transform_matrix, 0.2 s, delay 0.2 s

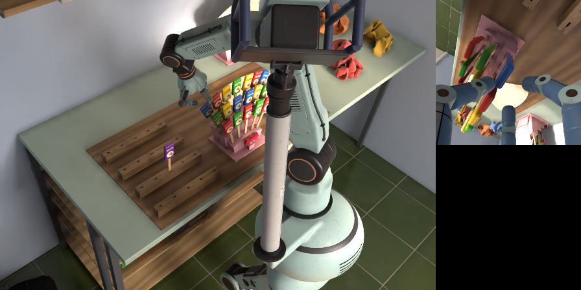R 398 25 256, -5 -42 -91, 100 0 -5, 38, tips 0 -27 147, 23 14 146, -23 14 146. Base. Camera -436 800 1242, 48 -50 -73, -67 -74 6
matrix: -0.017 0.999 -0.049 0.398 0.909 -0.005 -0.418 0.025 -0.417 -0.052 -0.907 0.256; gripper: 0.038; thumb: 0.000 -0.027 0.147; index: 0.023 0.014 0.146; middle: -0.023 0.014 0.146
base: 0.000 0.000 0.000

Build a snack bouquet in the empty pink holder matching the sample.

matrix: -0.236 0.959 -0.155 0.432 0.869 0.137 -0.476 0.003 -0.435 -0.247 -0.866 0.270; thumb: 0.000 -0.028 0.146; index: 0.024 0.014 0.146
